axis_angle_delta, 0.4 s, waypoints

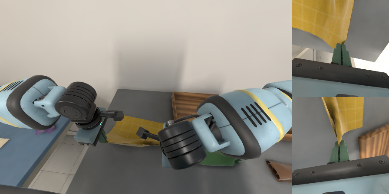R 365 -42 116, 41 1 -91, 91 0 41, 2. L 355 195 123, 6 0 -100, -100 0 -6, 2. Base. Head 7 41. Camera 171 10 513, 74 9 -66, 12 -99 0

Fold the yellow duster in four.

right position: -0.6 0.2 -0.1; rotation: -0.14 0.92 0.38 0.7; gripper: 0.3
left position: -2.6 0.0 -0.2; rotation: 0.03 1.00 -0.03 7.4; gripper: 0.3
base: 0.0 0.0 0.0
